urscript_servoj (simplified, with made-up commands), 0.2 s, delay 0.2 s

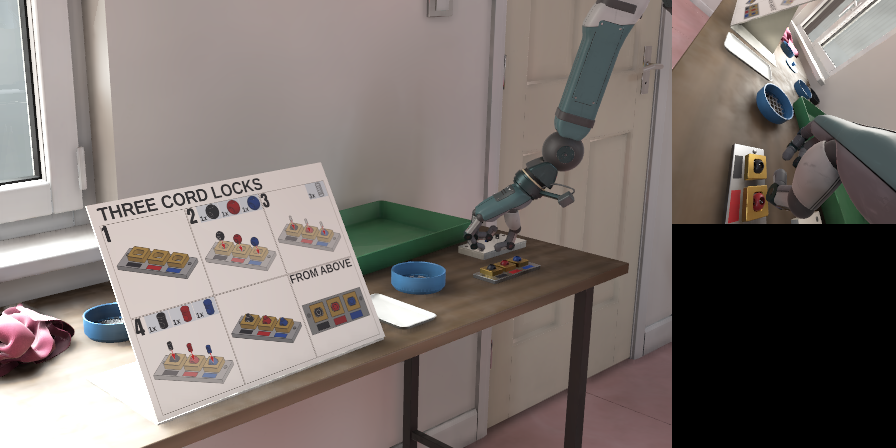R joints -5 42 123 -26 -14, 572 49 44, 11 -14 -98, 96 27 7, 8, tips 17 31 106, 18 63 108, 6 43 74. Torso joints 605. Base. Camera 551 1752 563, 18 -95 -27, -98 -18 0
servoj([-0.0828, 0.7314, 2.1393, -0.4587, -0.2459])
rq_move(235)
set_thumb([0.017, 0.031, 0.106])
set_index([0.018, 0.063, 0.108])
set_middle([0.006, 0.043, 0.074])
set_torso([0.605])
set_base([0.000, 0.000, 0.0000])

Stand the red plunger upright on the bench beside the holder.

servoj([0.0705, 0.7072, 2.0945, -0.3971, -0.4695])
rq_move(234)
set_index([0.017, 0.063, 0.108])
set_base([0.000, 0.000, -0.0005])
